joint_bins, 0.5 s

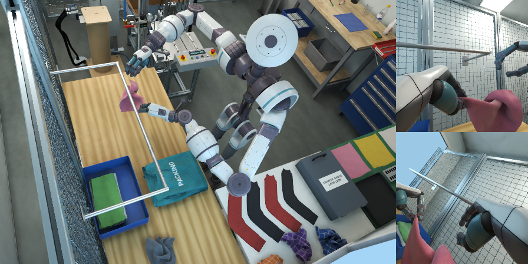R joints 155 100 -147 128 66 -18 18, 584 -356 465, 60 31 -74, 66 33 67, 22, tips 23 46 149, 30 85 153, 6 92 153. L joints 70 35 -78 123 0 -47 102, 608 -165 387, 33 -71 -63, -81 13 -58, 0, tips 18 -49 153, 30 -64 155, 5 -56 152. Torso joints 568. Base. Camera 1042 704 1669, -41 -39 -82, -85 49 19

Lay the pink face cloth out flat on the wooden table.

128 128 128 128 128 128 128 108 126 104 133 128 138 131 128 131 129 128 128 128 128 128 128 128 0 128 128 128 128 128 128 128 128 128 128 128 128 128
